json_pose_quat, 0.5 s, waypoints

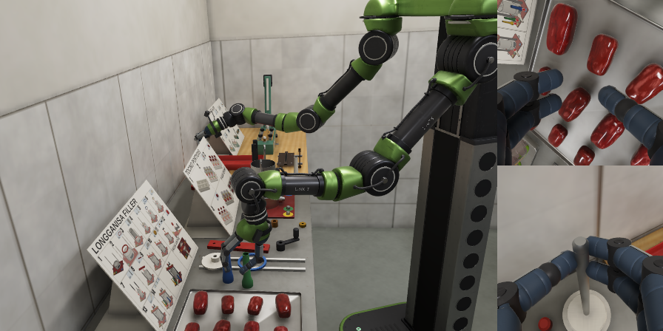R 709 -711 1027, 61 -61 -51, -71 -71 1, 4, tips 0 -10 144, 12 11 146, -12 11 146. L 726 220 937, 48 0 -88, -88 0 -48, 29, tips 0 24 146, 12 -22 147, -12 -22 147. Base. Camera 871 1117 1567, -20 -91 -36, -97 23 -5
{"right": {"position": [0.709, -0.711, 1.027], "rotation": [0.193, 0.803, -0.330, 0.458], "gripper": 0.004, "thumb": [0.000, -0.010, 0.144], "index": [0.012, 0.011, 0.146], "middle": [-0.012, 0.011, 0.146]}, "left": {"position": [0.726, 0.220, 0.937], "rotation": [0.175, -0.685, 0.685, -0.173], "gripper": 0.029, "thumb": [0.000, 0.024, 0.146], "index": [0.012, -0.022, 0.147], "middle": [-0.012, -0.022, 0.147]}, "base": [0.000, 0.000, 0.000]}

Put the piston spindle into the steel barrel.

{"right": {"position": [0.638, -0.686, 1.153], "rotation": [0.180, 0.811, -0.308, 0.464], "gripper": 0.000, "thumb": [0.000, 0.011, 0.133], "index": [0.012, -0.006, 0.138], "middle": [-0.012, -0.007, 0.137]}, "left": {"rotation": [0.175, -0.685, 0.685, -0.174], "index": [0.012, -0.023, 0.147], "middle": [-0.012, -0.023, 0.147]}}
